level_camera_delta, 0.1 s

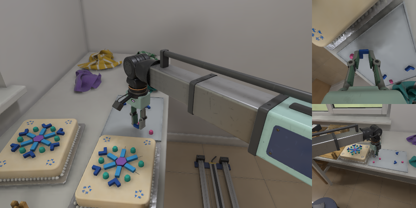R -50 488 626, 0 100 0, -79 0 62, 25. Base. Camera 538, 2 54 84, 100 -3 0

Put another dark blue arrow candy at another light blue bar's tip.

R491460462500509500497 B500500500
